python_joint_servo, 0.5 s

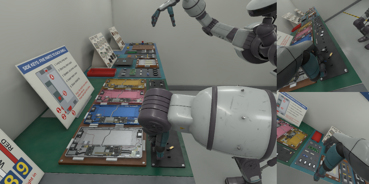R joints 141 74 -64 111 86 -95 35, 649 -418 360, 0 0 -100, 100 0 0, 119, tips 21 -14 152, 30 130 154, 6 130 155. L joints 119 76 -85 91 121 -75 -70, 676 481 2, -4 4 -100, -17 98 5, 3, tips 24 -41 133, 27 -75 136, 9 -55 93. Torso joints 272. Base. Camera 693 970 444, 9 -91 -41, -100 -10 -1
right.servo_j([2.453, 1.299, -1.125, 1.940, 1.494, -1.663, 0.614])
right.gripper.move(0.119)
right.move_thumb(0.021, -0.014, 0.152)
right.move_index(0.030, 0.130, 0.154)
right.move_middle(0.006, 0.130, 0.155)
left.servo_j([2.070, 1.325, -1.486, 1.582, 2.107, -1.316, -1.218])
left.gripper.move(0.003)
left.move_thumb(0.024, -0.041, 0.133)
left.move_index(0.027, -0.075, 0.136)
left.move_middle(0.009, -0.055, 0.093)
torso.move(0.272)
base.move(0.000, 0.000, 0.000)

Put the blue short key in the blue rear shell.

right.servo_j([2.453, 1.300, -1.125, 1.940, 1.494, -1.663, 0.613])
left.servo_j([2.023, 1.338, -1.457, 1.551, 2.235, -1.309, -1.382])
left.gripper.move(0.000)
left.move_thumb(0.024, -0.047, 0.131)
left.move_index(0.027, -0.069, 0.134)
left.move_middle(0.009, -0.054, 0.089)
